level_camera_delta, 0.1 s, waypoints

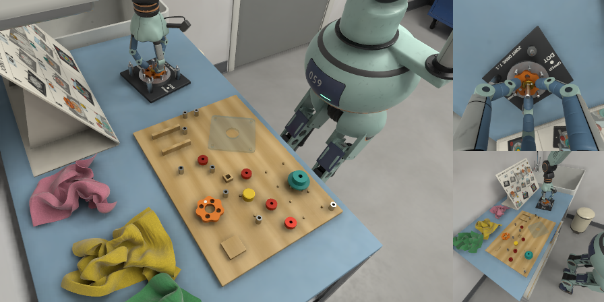R -167 550 755, 0 100 0, -46 0 -89, 29, tips 0 -23 147, 19 11 147, -19 11 147. Base. Camera 606, 4 77 64, 100 -6 0

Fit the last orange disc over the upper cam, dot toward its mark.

R510460490500500500531t500485500i513508501m486508500 B500500500
